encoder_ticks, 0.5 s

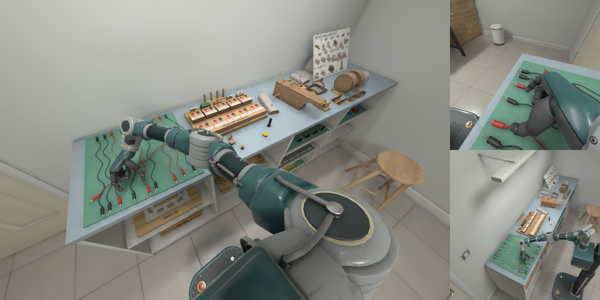R joints 65 2 -65 37 104 -86 -47, 546 102 846, -54 4 -84, 7 100 0, 48, tips 15 4 124, 15 89 125, 6 44 74, -10 40 66, -21 39 59. Torso joints 682. Base. Head -36 52. Camera 116 -45 1396, 50 -36 -79, -58 -81 0
2792,2074,1314,2473,3232,1067,1508,48,15,4,124,15,89,125,6,44,74,-10,40,66,-21,39,59,682,0,0,2048,1643,2635

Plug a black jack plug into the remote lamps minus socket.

2765,2097,1314,2537,3225,1100,1550,20,17,23,106,17,68,107,6,44,74,-10,40,65,-21,39,60,682,0,0,2048,1643,2636
